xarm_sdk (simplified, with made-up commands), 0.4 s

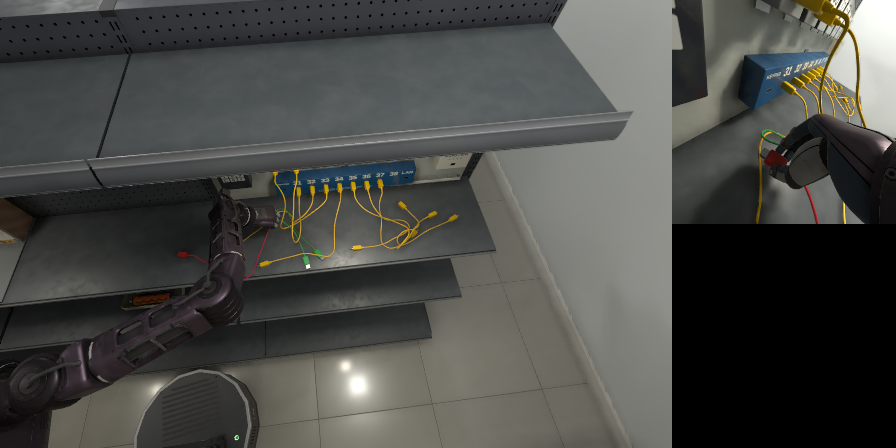R 456 -580 1102, 27 3 -96, 4 -100 -2, 13, tips 13 28 104, 18 54 105, 3 53 106, -10 47 102, -23 48 91. Base. Camera -126 -645 2001, 48 -13 -87, -28 -96 -1
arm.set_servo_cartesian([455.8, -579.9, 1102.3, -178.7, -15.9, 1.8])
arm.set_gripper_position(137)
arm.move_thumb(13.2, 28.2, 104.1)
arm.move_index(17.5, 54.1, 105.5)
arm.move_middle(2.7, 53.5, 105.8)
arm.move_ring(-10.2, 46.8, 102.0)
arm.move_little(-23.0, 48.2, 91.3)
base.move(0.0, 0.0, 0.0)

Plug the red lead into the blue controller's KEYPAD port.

arm.set_servo_cartesian([453.3, -617.4, 1136.3, -181.6, -17.7, -6.7])
arm.set_gripper_position(0)
arm.move_thumb(14.2, 42.3, 99.1)
arm.move_index(17.2, 44.9, 102.6)
arm.move_middle(3.1, 47.4, 103.7)
arm.move_ring(-10.1, 46.2, 101.8)
arm.move_little(-23.0, 48.1, 91.3)
base.move(0.2, 0.0, 0.0)
